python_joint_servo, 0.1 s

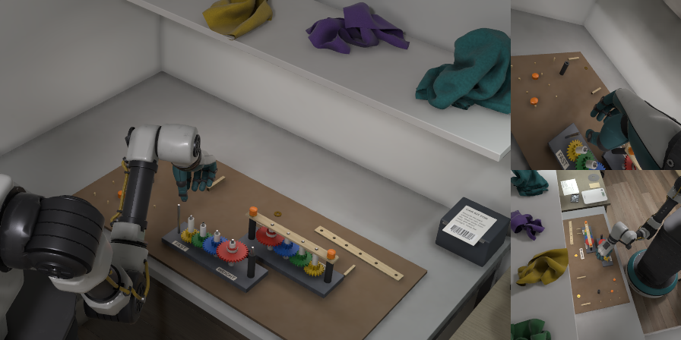R joints 30 2 104 -1 -93 4, 557 -246 129, 0 0 -100, 100 -7 0, 24, tips 15 27 124, 21 66 125, 4 67 125, -13 67 122, -28 69 109. Torso joints 308. Base. Camera -853 -563 1263, 80 10 -60, 16 -99 5
arm.servo_j([0.519, 0.030, 1.810, -0.010, -1.620, 0.063])
arm.gripper.move(0.024)
arm.move_thumb(0.015, 0.027, 0.124)
arm.move_index(0.021, 0.066, 0.125)
arm.move_middle(0.004, 0.067, 0.125)
arm.move_ring(-0.013, 0.067, 0.122)
arm.move_little(-0.028, 0.069, 0.109)
torso.move(0.308)
base.move(0.000, 0.000, 0.000)

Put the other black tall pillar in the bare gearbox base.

arm.servo_j([0.630, -0.070, 1.616, -0.107, -1.540, 0.038])
arm.move_thumb(0.015, 0.028, 0.124)
arm.move_little(-0.028, 0.068, 0.109)
